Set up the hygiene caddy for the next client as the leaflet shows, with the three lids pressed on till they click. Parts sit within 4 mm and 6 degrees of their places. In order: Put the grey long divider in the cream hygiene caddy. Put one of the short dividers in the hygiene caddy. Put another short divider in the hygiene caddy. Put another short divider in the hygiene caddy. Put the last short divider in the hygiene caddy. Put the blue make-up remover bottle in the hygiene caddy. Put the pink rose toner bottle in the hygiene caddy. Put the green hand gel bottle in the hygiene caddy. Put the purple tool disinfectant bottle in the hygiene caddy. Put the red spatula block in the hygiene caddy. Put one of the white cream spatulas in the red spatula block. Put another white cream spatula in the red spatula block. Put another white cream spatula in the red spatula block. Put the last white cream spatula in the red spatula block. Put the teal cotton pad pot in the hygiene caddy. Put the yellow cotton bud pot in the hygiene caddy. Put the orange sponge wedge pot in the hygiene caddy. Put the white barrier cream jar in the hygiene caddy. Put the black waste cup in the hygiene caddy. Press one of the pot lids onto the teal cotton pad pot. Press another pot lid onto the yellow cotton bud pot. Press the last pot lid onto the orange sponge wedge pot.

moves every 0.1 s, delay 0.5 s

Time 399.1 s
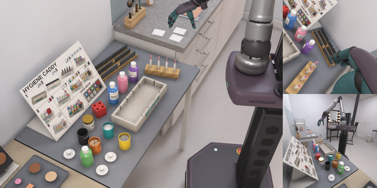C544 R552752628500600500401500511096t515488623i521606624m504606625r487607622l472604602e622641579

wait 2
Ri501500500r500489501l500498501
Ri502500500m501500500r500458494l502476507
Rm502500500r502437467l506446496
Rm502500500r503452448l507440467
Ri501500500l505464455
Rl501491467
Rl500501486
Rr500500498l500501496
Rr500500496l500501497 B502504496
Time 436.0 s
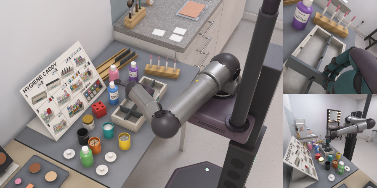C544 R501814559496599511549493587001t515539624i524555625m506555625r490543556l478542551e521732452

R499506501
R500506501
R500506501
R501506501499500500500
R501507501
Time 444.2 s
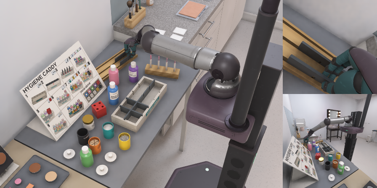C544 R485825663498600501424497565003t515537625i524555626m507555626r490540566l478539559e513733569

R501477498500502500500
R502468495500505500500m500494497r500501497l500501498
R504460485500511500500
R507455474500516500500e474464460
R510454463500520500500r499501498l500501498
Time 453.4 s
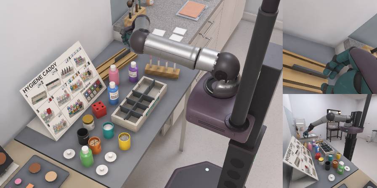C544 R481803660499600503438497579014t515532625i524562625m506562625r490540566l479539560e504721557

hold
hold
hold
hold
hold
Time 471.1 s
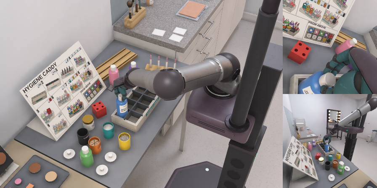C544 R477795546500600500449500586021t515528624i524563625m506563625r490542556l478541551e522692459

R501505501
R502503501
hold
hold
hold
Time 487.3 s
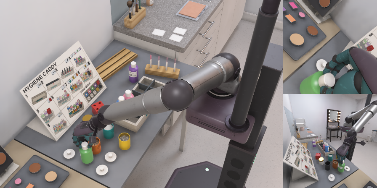C544 R440801484500600500403500525021t515526624i524562626m506563625r490540561l479540555e530693451

R528468555500503500500e506470524
R529471556500503500500e505471526
R531475557r500502499e504473527
R533478558500502499500e503476527
R535481558500503499500e501479527
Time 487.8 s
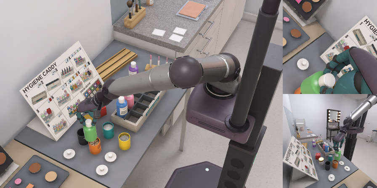C544 R446779499500600500404500527021t515526624i523562625m506562625r490541557l479542552e535675458

R537484558e500482527
R538488558500503500500e497485527
R539491558e494489527
R539494558500502500500e490492528
R540496557500502500500e486495529
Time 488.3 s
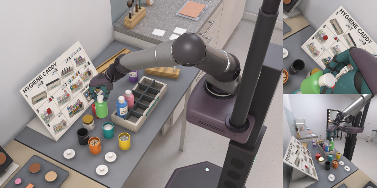C544 R459767524500600500405500531021t515526624i523562625m506562625r490543556l478542551e537661471

R540501557500503500500e481499531
R540507555e475504533
R536516550500502500500e468512534
R531526543
R523539531501501500500
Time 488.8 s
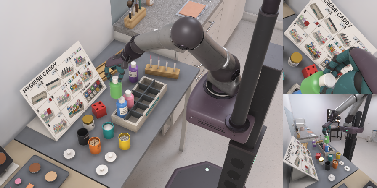C544 R475763548500600500406500534021t515526624i523562625m506562625r490543556l478542551e534657483

R516550521
R510554511
R506551506500501500500
R503541502
R502530501t501514497m500496499
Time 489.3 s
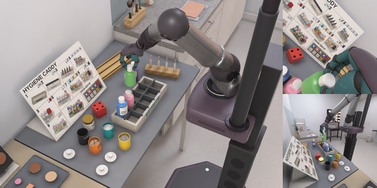C544 R489769569500600500407500536021t515526624i523562625m506562625r490543556l478542551e521662497

R502517500
hold
hold
hold
hold
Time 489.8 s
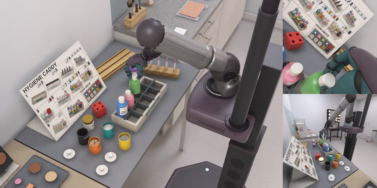C544 R492790573500600500407500537021t515526624i523562625m506562625r490543556l478542551e507678504

R501500501
R500502501
R500504501
R500505501
R501506501
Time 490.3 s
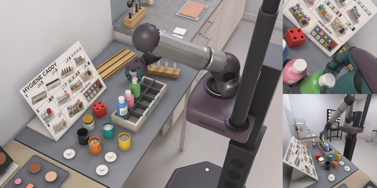C544 R492793573500600500407500538021t515527624i523563625m506563625r490543556l478542551e505680505

R501506500
R501506500
R501505500
R501505500
R502506500
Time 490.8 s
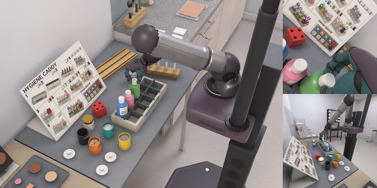C544 R492795574500600500407500538021t515527624i523563625m506563625r490543556l478542551e504682505

R502506501
R502506501
R501505501
R501505500
R501506500
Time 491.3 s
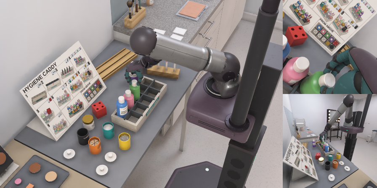C544 R492797573500600500407500538021t515527624i523563625m506563625r490543556l478542551e503685506

R501506500
R501506500
R501505500
R502506500
R502506501
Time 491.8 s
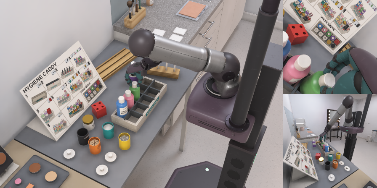C544 R492800574500600500407500538021t515527624i523563625m506563625r490543556l478542551e502687506

R502506501
R501505501
R501504500
hold
hold
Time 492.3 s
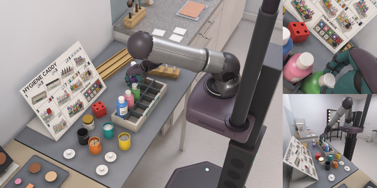C544 R492803573500600500407500538021t515527624i523563625m506563625r490543556l478542551e501690507

hold
Rt500510497i499494498m500496498
Rt500503499i500498499m500499499
R501499500t500499500i500501500m500501500
R501497500t500498500i500501500m500502500
R502489500t500497500i500503500m500503500e503493494
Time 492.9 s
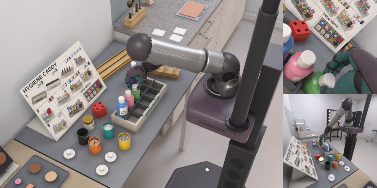C544 R492805574500600500407500538021t515526624i523563625m506563625r490543556l478542551e500692507

R502479502t500492500i500510500m500510500r500499502l500499502e507484494
R501468508500503500500t500494500i500510500r500498504e512473495
R500461517500506500500t500497500i500506500r500499503l500498505e516466502
R500462534500510500500r500499506l500499503
R500468549500512500500
R500477562500514500500r500499505l501500502
R499486568500514500500r500500502
R498495570500515501500r500500502
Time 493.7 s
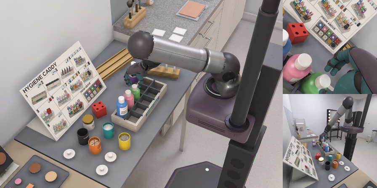C544 R492798575500600500408500539039t515519624i524574625m506573625r490541559l478541553e503684506

R498502568500515501500l500500502
R498512560500514501500
R499519550501512500500e491529532
R500523534501509500500
R500522519
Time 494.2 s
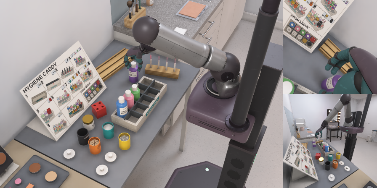C544 R491787597501600500416501555040t515519624i524574625m506574625r490540565l479539557e505680520

R501515507501503501500
hold
hold
R500500500500500500500
hold
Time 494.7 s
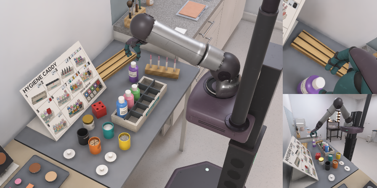C544 R490793619500600500427501569040t515519624i524574625m506574625r490540566l479539559e502690533

hold
hold
R502508499
R502517499
R501524499
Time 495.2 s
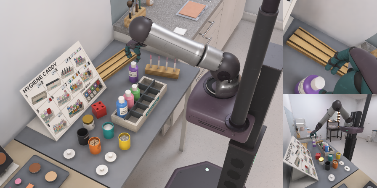C544 R490796620500600500429500570040t515519624i524574625m506574625r490540566l479539559e502692534

R501523500
R501519500
R501514500
R501509500
hold
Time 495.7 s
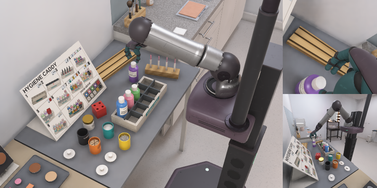C544 R490800620500600500429500570040t515519624i524574625m506574625r490540566l479539559e501695535

hold
Rt500505500i500495500m500495500
hold
Rt500504500i500495500m501495500
Rt500504500i500495500m501495500
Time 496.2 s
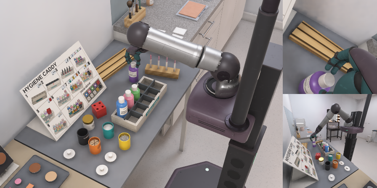C544 R490807620500600500428500570040t515519624i524574625m506574625r490540566l479539559e499700536

Ri500495500m500495500
Rt500504500i500495500m500495500
Rt500504500i500495500m500495500
Rt500501500i500499500m500499500
Rt500506499i499497499m500498499r500500499
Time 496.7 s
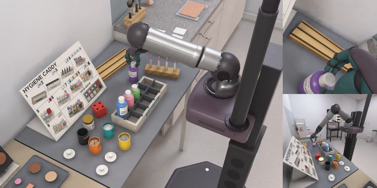C544 R490807620500600500429500570030t515524624i524569625m506569625r490540566l479539559e499700536

Rt501512497i499495498m499495497r500500497l500500498
R501498500t501515496i499493498m499493497l501500497
R502489499r500500497
R502478498500501500500t501515496i499492498m500493498r500500497l501501498
R503461491r500500497l500500498
R505449482500502500500t501514496r500500497l500500498e511458474
R509446468500504500500
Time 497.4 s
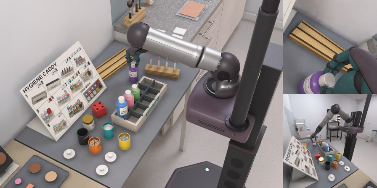C544 R490807620500600500429500570021t515527624i524564625m506564625r490540564l478540558e499700536

R513450456500505500500m500493497r500501497l500501498
R516462446500506500500
R519476441499506500500
R519495444499506500500r500501498l500501498
R518509452499505500500
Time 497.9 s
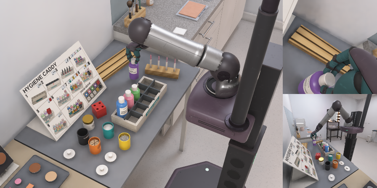C544 R491794616500600500430500571021t515528624i524563626m506563625r490540560l479540554e503687528

R513519467500504500500
R509520480r499502499
R505515491
hold
hold
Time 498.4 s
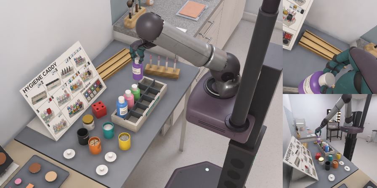C544 R497783594499600500436500577020t515528624i524563626m506563625r490542557l478541551e509674507

hold
hold
R501500501
R501502501
R501504502
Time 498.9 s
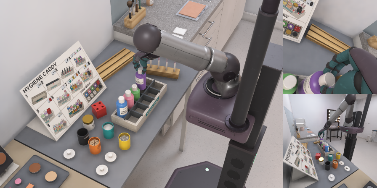C544 R500789587500600500438499579021t515528624i524563626m506563625r490543556l478542551e506680503

R501506501
R501506501
R501506500
R502506500
R502506500
R501506500
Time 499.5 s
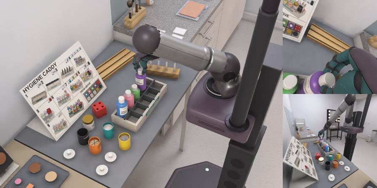C544 R500791587500600500438500578021t515528624i524563626m506563625r490543556l478542551e505681503

R501506500
R501506500
R501506501
R501505501
R502505501
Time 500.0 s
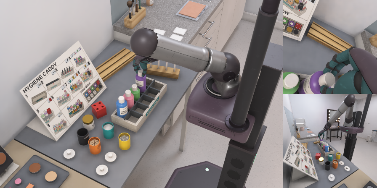C544 R500793587500600500438500579021t515528624i524563626m506563625r490543556l478542551e503684503

R502505500
R501506500
R501506500
R501506500
R502506500
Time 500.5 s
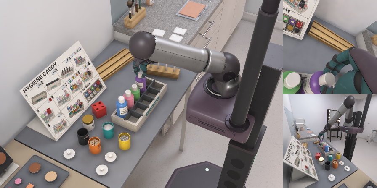C544 R500796587500600500438500578021t515528624i524563626m506563625r490543556l478542551e502688503

R501506500
R501506500
R501506501
R502505501
hold
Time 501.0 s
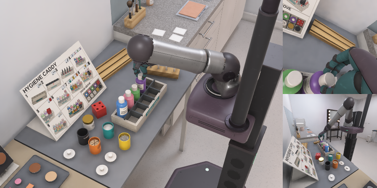C544 R500799587500600500438500579021t515528624i524563626m506563625r490543556l478542551e501691503

hold
R501499501
hold
hold
hold
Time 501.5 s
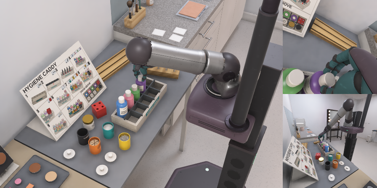C544 R500801587499600500438499578020t515527624i524563626m506563625r490543556l478542551e500694504

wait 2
R502499500t501510498i499494499m500496499
Rt500503500i500498500m500499500
R502498500t500499500i500501500m500501500
R501497500t500497500i500504500m500503500
R501489500t500495499i500507499m500506499
R500481500t500494500i500509500m500508500r500499502l500499501
R495473497500501500500t500497500i500505500r500498506l501498505
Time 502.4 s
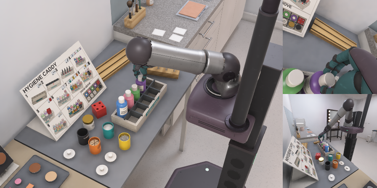C544 R500801587500600500438500578021t515527624i524563626m506563625r490543556l478542551e500693504

R487469492m500503500r500498504l500498504
R473471483500502500500t500501500r500499506l501498504
R461477476r500499505l501499503
R451489470500502500500
R447498468r500500502l500500502
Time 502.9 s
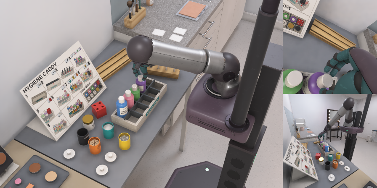C544 R500797587500600500438499579036t515521624i524572626m506571625r490542557l478541552e502688503

R445507467r500500501e509488498
R445512468500501500500r500500501l500500501e503493506
R446518469500502500500l500501501
R447522470
R450529472500502500500
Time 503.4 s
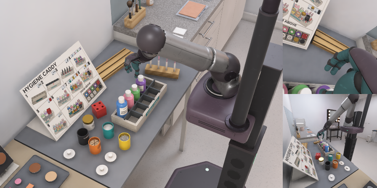C544 R485788579500600500440500580036t515521624i524572626m506573625r490540565l479539558e511674496

R454533474500502501500
R462536478
R470535482499501501500
R482530488
R491524494
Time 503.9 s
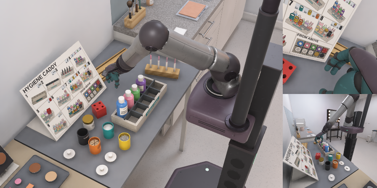C544 R462795566500600500442500581036t515521624i524572626m506573625r490540566l478539559e510675500

R497515498500501500500
hold
hold
hold
hold
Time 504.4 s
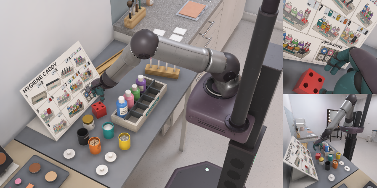C544 R448809558500600500443500582036t515521624i524572626m506573625r490540566l478539559e503687501

Rt500499500i499502500m500499500
Rt500492502i498510502m499491496
Rt500481501i496522501m499479480
Rt500473499i493527498m500474461
Rt501476497i494521496m501483458
Ri496511497
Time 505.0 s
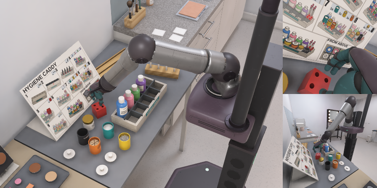C544 R447812557500600500444500583036t515521624i524573626m506572625r490540566l478539559e502688501

Rm501498492
Rm500500497
hold
R502503500t499517502i499488502
R502509500
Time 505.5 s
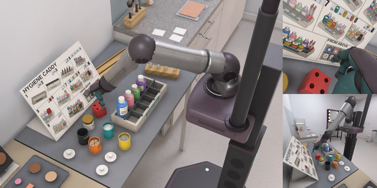C544 R447812557500600500444500583069t515490623i516605624m506544577r490540566l478539559e502688500

R502515500t500514501i500487501
R501518500t500499500i500498500
R501517501t500504500i500493500m500500498r500500498l501500499
R502516501t500503499i500497499m500500499r501500500l501500500
R501513500t500502499m500500501r500500501
R501511500i500499500m500500501r500500501
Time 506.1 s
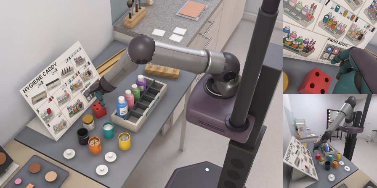C544 R447814557500600500444500583051t515503625i515594626m506544575r490540566l478539559e501691499

R501507500t500499500
Rt500501500
hold
hold
Rt500505500i500496500
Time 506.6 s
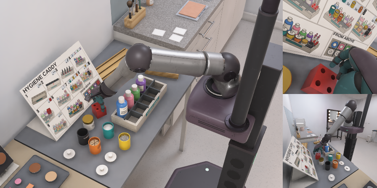C544 R447821557500600500444500583044t515506624i515588625m506544574r490540566l479539559e499698497

hold
Rt500505500i500496500
Rt500504500i500495500
Rt500504500i500495500
Rt500504500i500495500
Rt500501500i500498500
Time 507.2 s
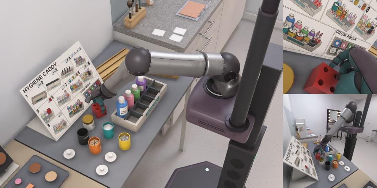C544 R447822557500600500444500583040t515509624i515584626m506544574r490540566l479539559e499699496

Rt501507499i501493499m500500498r500500498l500500499
Rt501512499i501487498m500500497r500500497l500500497
Rt501514499i501486498m500500497r500500497
R501495501500499501500t500516498i501485498m500500497r500500497l501500497
R502486501m500500497r500500497
R506474504500497500500m500500497r500500497l501501498
R513462510500495500500t501515498m500500497r500500497l500500498
